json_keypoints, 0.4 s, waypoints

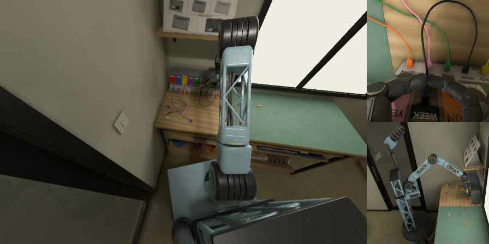R 819 -269 910, 15 -9 -99, 34 94 -3, 0, tips 0 -14 158, 30 126 155, 0 8 161, -30 124 157. Base. Camera 10 188 1626, 56 -12 -82, -21 -98 0
{"arm": {"points": [800.9, -258.1, 1028.0, 815.3, -278.1, 910.1, 822.0, -259.3, 909.5], "thumb": [0.0, -13.5, 158.0], "index": [30.3, 126.2, 155.4], "middle": [0.0, 7.9, 160.8], "ring": [-30.3, 124.4, 157.3]}, "base": [0.0, 0.0, 0.000]}

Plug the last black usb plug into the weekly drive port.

{"arm": {"points": [813.6, -261.1, 1028.4, 828.4, -281.1, 910.6, 835.1, -262.3, 909.9], "thumb": [0.0, -9.5, 155.8], "index": [30.3, 126.5, 154.9], "middle": [0.0, 2.0, 157.5], "ring": [-30.3, 126.4, 155.8]}, "base": [0.1, 0.0, 0.000]}
